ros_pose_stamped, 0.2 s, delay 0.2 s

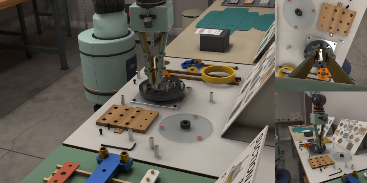R 495 -559 920, 1 1 -100, -99 -10 -1, 10. Base. Camera 934 -1604 1413, -39 81 -43, 91 41 -6
pose: {position: {x: 0.4945, y: -0.5589, z: 0.9200}, orientation: {x: -0.743, y: 0.669, z: 0.000, w: 0.006}}
gripper: {position: 0.0102}
base: {forward: 0.0000, left: 0.0000, turn_left: 0.000}

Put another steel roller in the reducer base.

pose: {position: {x: 0.4956, y: -0.5581, z: 0.9126}, orientation: {x: -0.744, y: 0.668, z: -0.001, w: 0.001}}
gripper: {position: 0.0000}
base: {forward: 0.0000, left: -0.0001, turn_left: 0.000}
